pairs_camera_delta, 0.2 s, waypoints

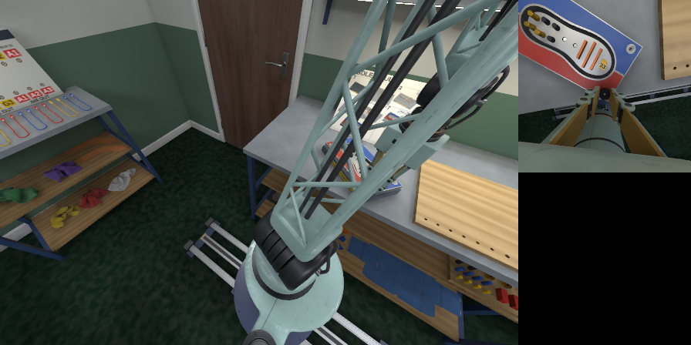R 402 45 622, 0 63 78, 60 62 -50, 26. Base. Camera 595, 0 -63 -77

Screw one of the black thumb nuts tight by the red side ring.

rotation rx=+0.0 ry=+12.3 rz=+15.1 grip=-26 | base forward=+0 left=+0 turn_left=+0.0
